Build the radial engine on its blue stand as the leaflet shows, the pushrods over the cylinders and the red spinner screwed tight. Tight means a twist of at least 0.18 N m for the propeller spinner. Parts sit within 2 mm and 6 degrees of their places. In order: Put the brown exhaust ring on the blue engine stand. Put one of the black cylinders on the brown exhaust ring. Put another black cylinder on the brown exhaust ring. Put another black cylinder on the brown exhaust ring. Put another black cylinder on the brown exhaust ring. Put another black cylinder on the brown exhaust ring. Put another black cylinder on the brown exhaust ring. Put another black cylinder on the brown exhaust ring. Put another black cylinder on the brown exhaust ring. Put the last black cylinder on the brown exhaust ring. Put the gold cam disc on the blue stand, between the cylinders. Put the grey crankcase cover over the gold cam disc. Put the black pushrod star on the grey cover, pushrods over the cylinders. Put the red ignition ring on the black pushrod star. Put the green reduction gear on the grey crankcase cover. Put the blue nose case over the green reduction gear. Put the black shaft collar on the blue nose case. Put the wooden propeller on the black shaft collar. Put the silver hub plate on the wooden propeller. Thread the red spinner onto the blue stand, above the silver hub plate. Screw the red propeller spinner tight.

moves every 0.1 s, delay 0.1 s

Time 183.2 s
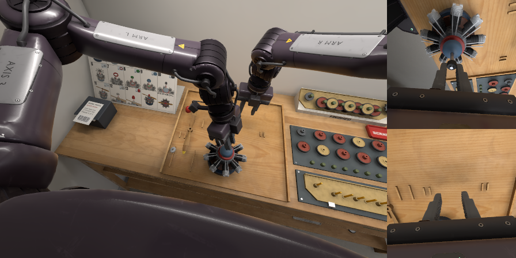C558 R555633353500600500598500478037e584531291 L531621310530594481554500584017e438536322 E513558

L500501499
hold
hold
hold
hold
L500507499e505500500
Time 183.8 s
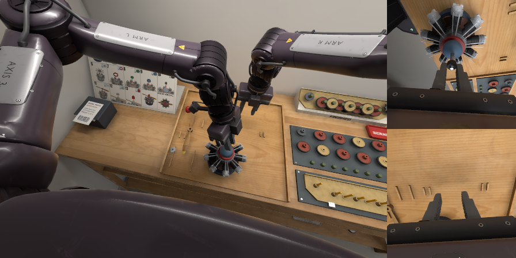C558 R555633353500600500598500478037e584531290 L531622310529594481554500584017e439536322 E513558

L500514499e505504501
L499514499
L499511499
hold
L500501499
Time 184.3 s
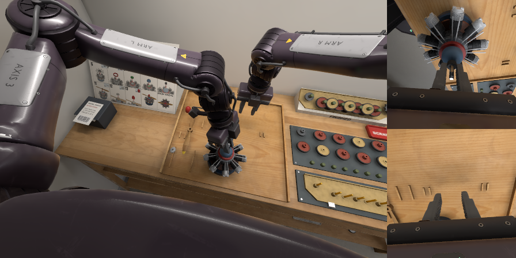C558 R555633353500600500597500478037e584531290 L531628310530594481554500584017e440539322 E513558

hold
hold
L499499499500500500510
hold
hold
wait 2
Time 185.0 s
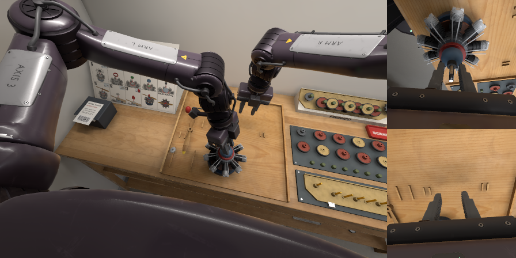C558 R555633353500600500598500478037e584531290 L531628310530594481554500584027e440539322 E513558

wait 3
R510499496e506505499 L499489500501501501500
R522499493e516507495 L498479502502502501500
R531500491 L495477505503506500500
R536500490 L491482508504509500510
R532499492 L487493512505512501500
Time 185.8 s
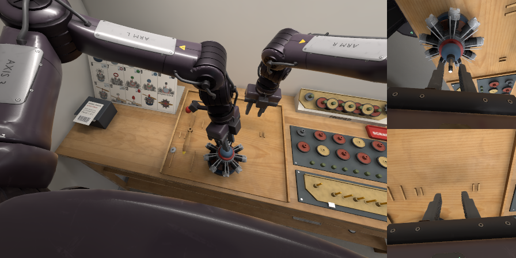C558 R565633350500600500598500478037e593532286 L529620312528594483559497581027e437533321 E513558

R525499493 L484505515506515502500
R513499496e507506497 L483512518507516502500
Re500505501 L483516518507516502500
L483517517506517502500
L483517517506517502500
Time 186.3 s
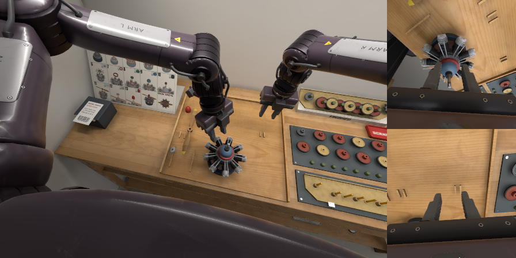C558 R574633348500600500597500478037e597532283 L521625322520597487580492559037e437531321 E513558

L483517517506516502500
L483517516506516502500
L483517517506517502500e506497500
L483517517505517503500e508499501
L484516517505517503500e507501501
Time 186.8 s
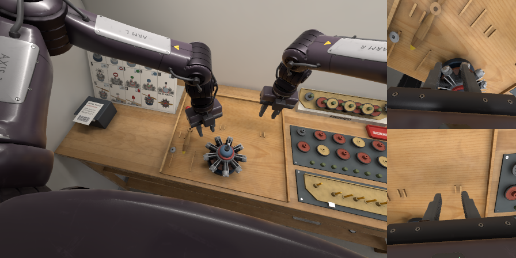C558 R574633348500600500598500478037e597532283 L511635332512599492595490529037e439530321 E513558

L483517516504517503500
L484517517504516503500
L484517517504516503500e503512503
L483516517504517503500e500519504
L483515516504516503500e501517503
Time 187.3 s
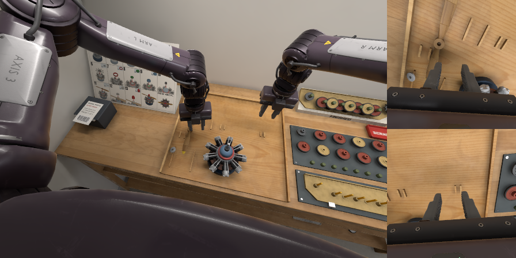C558 R574633348500600500598500478037e597532283 L502645342505600497600495497037e440535322 E513558

L486513513503513503500e504511502
L490510509502510503500
L495505505501506501500
L498501501
hold
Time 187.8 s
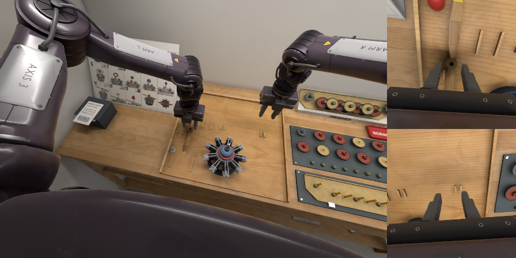C558 R574633348500600500598500478037e597532283 L497651348500600500597500477037e441537322 E513558

hold
hold
hold
L500503499
L500506498
L500509498
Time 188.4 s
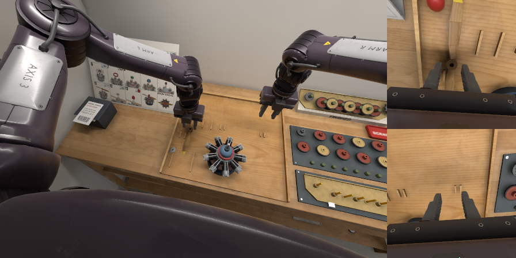C558 R574633348500600500598500478037e597532283 L497652347500600500597500478037e441538322 E513558

L500511498e504511501
L500511498e504515501
L500509499e503515501
Le501509501
hold
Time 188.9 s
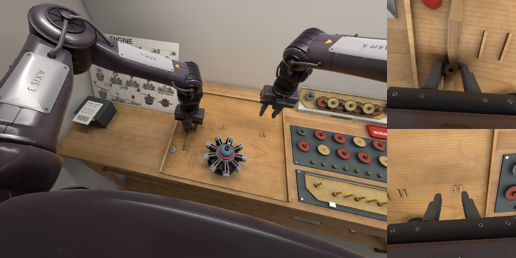C558 R574633348500600500598500478037e597532283 L497657347500600500597500478037e441544323 E513558

L499500499
L499500499500500500472
hold
hold
L500499499
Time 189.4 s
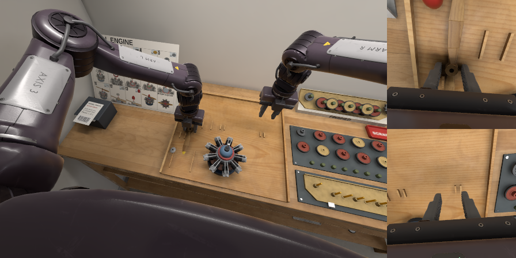C558 R574634348500600500598500478037e597532283 L497658347500600500597500478027e441544323 E513558

hold
hold
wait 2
L502492496501503500500
L505485493501507500500
R500499498 L507481490500511501500
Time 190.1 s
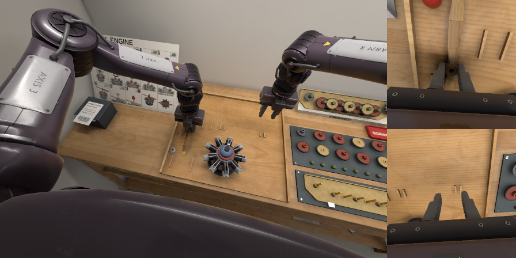C558 R574634348500600500598500478037e597532283 L498656347500600500597500476023e441543323 E513558

L509481488499514501500
L511481486500516500500
L512481485500517500500
L512482485500517500500
L512482485500517500500
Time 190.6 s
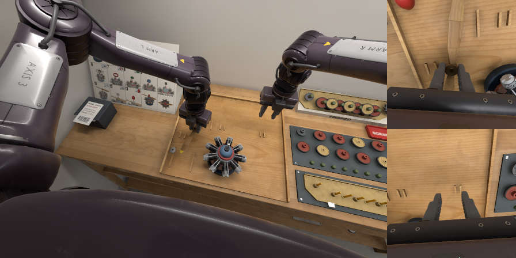C558 R574634348500600500598500478037e597532283 L504645340500600500585500448023e444534322 E513558

L512482485500517500500
L512482485499517500500
L512482485499517500500
L512481484500517500500e513484495
L512482485500517500500e512485495
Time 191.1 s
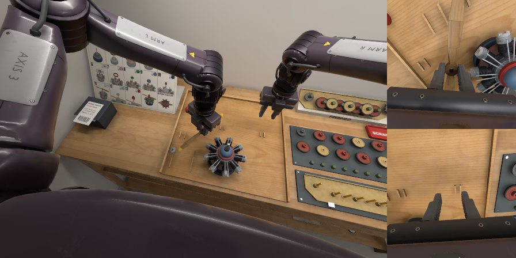C558 R574634348500600500598500478037e597532283 L511635332500600500563500423023e449526320 E513558

L512482485500517500500
L512482485500517500500
L512482485500517500500
L511482485500517500500
L511482485499517500500
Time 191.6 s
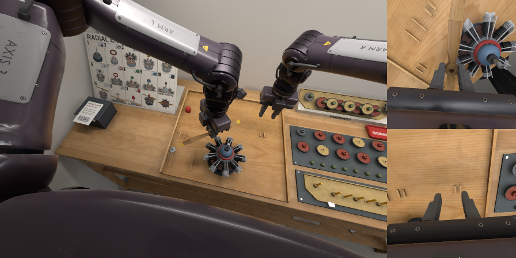C558 R574633348500600500598500478037e597532283 L518625324500600500534500406023e453518317 E513558

L512482485499517500500
L512484485500517500500
L511487485500517500500
L511491485500517500500
L511495486500516500500
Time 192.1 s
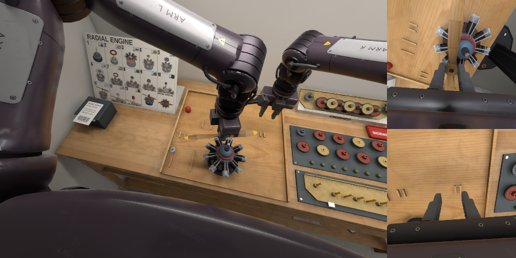C558 R574633348500600500598500478037e597532284 L525617316499600500502500400023e459513314 E513558

L510499487500514499500
L507502490500511499500
L504504493500507500500
L502502497500503500500
L500500499
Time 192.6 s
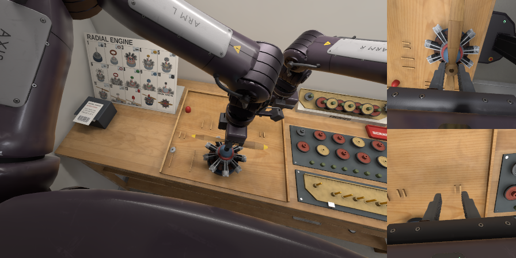C558 R574633348500600500598500478037e597532284 L529618311499600500481500402023e463512313 E513558

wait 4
L498499499
hold
L498499499
hold
hold
hold
L499501499500501500500
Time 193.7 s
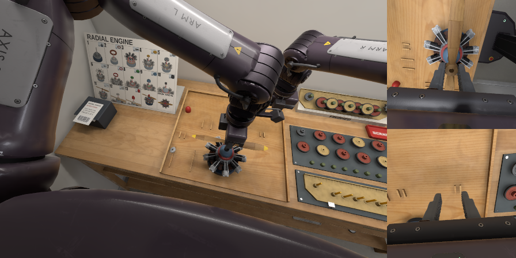C558 R574633348500600500598500478037e597532284 L529618311500600500481500402023e463512313 E513558

L500502499
L500503499
L499504499
L498505498
L498505499
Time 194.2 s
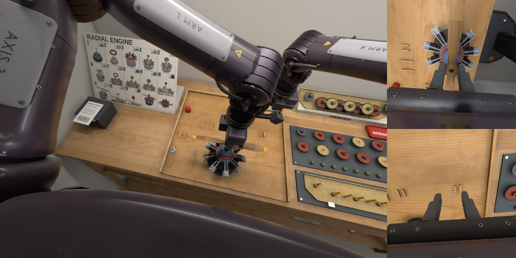C558 R574633348500600500598500478037e597532284 L530619311499600500480500402023e464513313 E513558

L499505499
L499505499
L499505499
L499503499
L499501499
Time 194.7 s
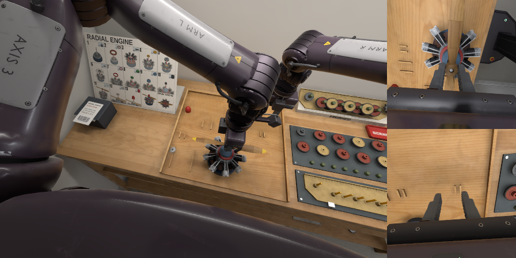C558 R574633348500600500598500478037e597532284 L530623311499600500480500402023e465515314 E513558

Le501498499
hold
hold
L498500499
L498504499
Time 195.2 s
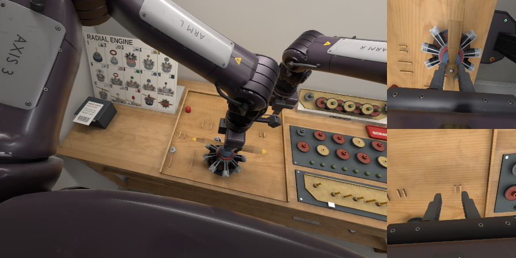C558 R574633348500600500598500478037e597532284 L530623311499600500480500402023e465515313 E513558

L499508499
L499508499
L499506499
L499503499
hold
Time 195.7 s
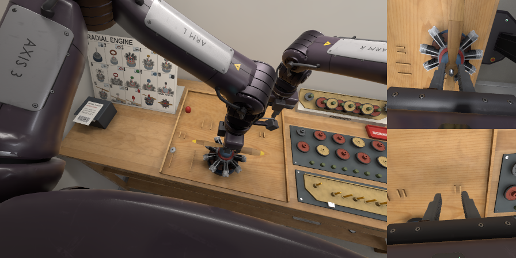C558 R574633348500600500598500478037e597532284 L529627311499600500480500402023e466517314 E513558

hold
L499499499500500500510
hold
hold
hold
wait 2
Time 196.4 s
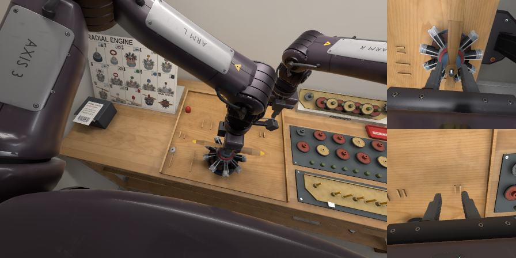C558 R574633348500600500598500478037e597532284 L530627311499600500480500402033e466517314 E513558

L492493501500500498500
L484487503499500495506
L474487505498500492500
L465490507498500490500
L459495508498500489500
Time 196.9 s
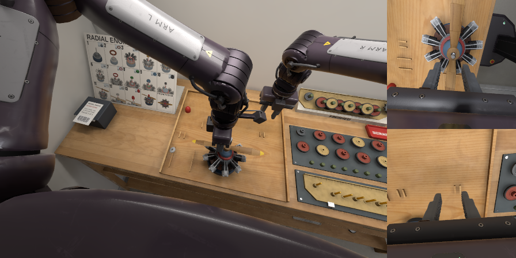C558 R574633348500600500598500478037e597532284 L519622314510599498480500402039e447514316 E513558

L457500508498499488500
L458505508498499488500
L460509507497500488500e432528486
L464517507497500489500e436543485
L467525507498500491500e446548483
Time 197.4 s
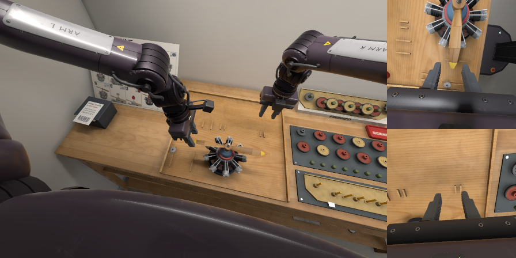C558 R574633348500600500598500478037e597532284 L498626318533594493480500402039e409527310 E513558

L469531507499500492500e457545480
L472534505499500492500e469536480
L474534505499500492500e475530480
L475533505499500493500e481526483
L478528504499499494500e488516488
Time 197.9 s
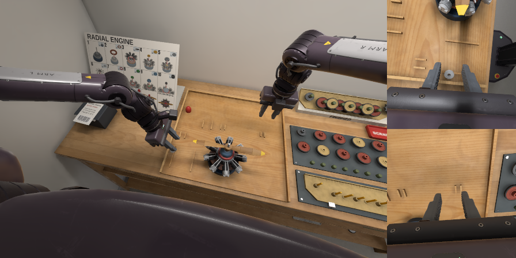C558 R574633348500600500598500478037e598532284 L482644322547588491480500402039e391546298 E513558

L483521503499499495500e494508494
L491512501
hold
hold
hold
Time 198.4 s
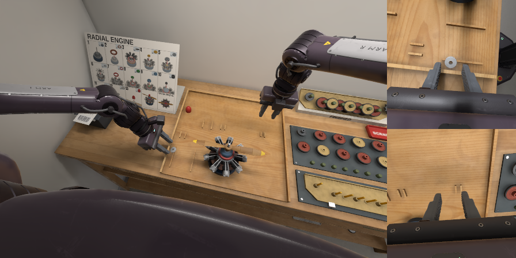C558 R574633348500600500598500478037e598532284 L477651323551586490481500402039e389549295 E513558

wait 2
L501499499
L502499499
L502499499
hold
L501499499
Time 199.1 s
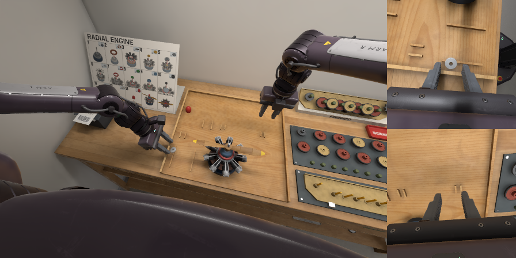C558 R574633348500600500598500478037e597532284 L478650323551586490481500402039e389549296 E513558

hold
L501500499500501500500
L502501499
L503502499500501500500
L503503499500502500500
L503504499
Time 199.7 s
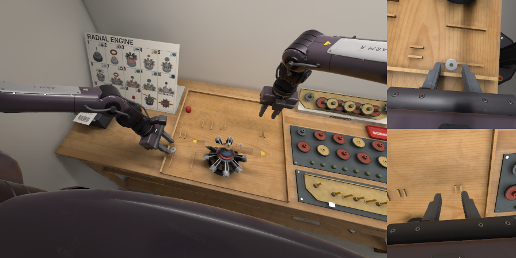C558 R574633348500600500598500478037e598532284 L479651323551586489479500402039e390549297 E513558

L503504498
L503503498
L503503498501501500500
L503504499
L503504499
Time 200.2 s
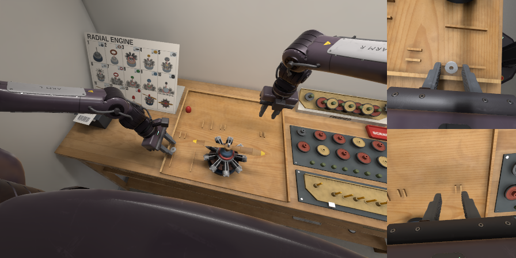C558 R574633348500600500598500478037e598532284 L480654323550586489478500403039e392550299 E513558

L503503498
L503503498
L502502498
hold
hold
